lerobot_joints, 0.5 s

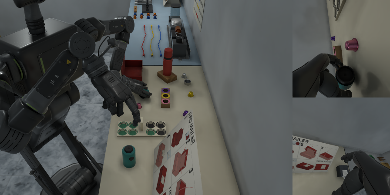R joints 90 29 -53 101 59 -110 55, 495 -123 1257, 0 0 -100, 100 0 0, 96, tips 15 -12 123, 24 105 124, 6 106 125, -10 40 66, -22 39 59. L joints -26 79 -51 129 144 86 -108, 175 463 838, 6 76 -65, -100 8 0, 68, tips 15 -5 124, 23 -88 125, 6 -89 126, -10 -40 66, -21 -39 60. Torso joints 380. Base. Camera 890 -576 1778, -44 66 -61, 83 56 0
{"right_j1.pos": 89.5, "right_j2.pos": 28.6, "right_j3.pos": -52.6, "right_j4.pos": 100.5, "right_j5.pos": 59.3, "right_j6.pos": -110.1, "right_j7.pos": 55.5, "right_grip.pos": 100, "right_thumb_x.pos": 15.1, "right_thumb_y.pos": -12.3, "right_thumb_z.pos": 123.0, "right_index_x.pos": 23.8, "right_index_y.pos": 105.4, "right_index_z.pos": 124.3, "right_middle_x.pos": 6.2, "right_middle_y.pos": 106.3, "right_middle_z.pos": 125.3, "right_ring_x.pos": -9.8, "right_ring_y.pos": 40.0, "right_ring_z.pos": 66.1, "right_little_x.pos": -21.6, "right_little_y.pos": 38.7, "right_little_z.pos": 59.4, "left_j1.pos": -25.8, "left_j2.pos": 78.7, "left_j3.pos": -51.1, "left_j4.pos": 128.9, "left_j5.pos": 144.0, "left_j6.pos": 85.7, "left_j7.pos": -108.2, "left_grip.pos": 71, "left_thumb_x.pos": 15.3, "left_thumb_y.pos": -5.2, "left_thumb_z.pos": 124.4, "left_index_x.pos": 23.4, "left_index_y.pos": -88.2, "left_index_z.pos": 125.3, "left_middle_x.pos": 6.0, "left_middle_y.pos": -88.5, "left_middle_z.pos": 125.7, "left_ring_x.pos": -9.8, "left_ring_y.pos": -39.9, "left_ring_z.pos": 66.2, "left_little_x.pos": -21.3, "left_little_y.pos": -39.3, "left_little_z.pos": 59.6, "t1.pos": 380.4, "forward.pos": 0.0, "left.pos": 0.0, "turn_left.pos": 0.0}

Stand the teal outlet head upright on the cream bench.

{"right_j1.pos": 89.5, "right_j2.pos": 28.6, "right_j3.pos": -52.6, "right_j4.pos": 100.5, "right_j5.pos": 59.3, "right_j6.pos": -110.1, "right_j7.pos": 55.5, "right_grip.pos": 100, "right_thumb_x.pos": 14.9, "right_thumb_y.pos": -12.0, "right_thumb_z.pos": 123.1, "right_index_x.pos": 23.1, "right_index_y.pos": 105.6, "right_index_z.pos": 124.3, "right_middle_x.pos": 5.9, "right_middle_y.pos": 106.3, "right_middle_z.pos": 125.3, "right_ring_x.pos": -9.8, "right_ring_y.pos": 40.1, "right_ring_z.pos": 66.0, "right_little_x.pos": -21.5, "right_little_y.pos": 38.6, "right_little_z.pos": 59.3, "left_j1.pos": -25.7, "left_j2.pos": 77.8, "left_j3.pos": -51.3, "left_j4.pos": 128.5, "left_j5.pos": 143.3, "left_j6.pos": 86.1, "left_j7.pos": -108.8, "left_grip.pos": 52, "left_thumb_x.pos": 15.3, "left_thumb_y.pos": -16.2, "left_thumb_z.pos": 124.4, "left_index_x.pos": 23.4, "left_index_y.pos": -77.2, "left_index_z.pos": 125.3, "left_middle_x.pos": 6.0, "left_middle_y.pos": -77.5, "left_middle_z.pos": 125.7, "left_ring_x.pos": -9.8, "left_ring_y.pos": -39.9, "left_ring_z.pos": 66.3, "left_little_x.pos": -21.2, "left_little_y.pos": -39.4, "left_little_z.pos": 59.5, "t1.pos": 380.4, "forward.pos": 0.0, "left.pos": 0.0, "turn_left.pos": 0.0}
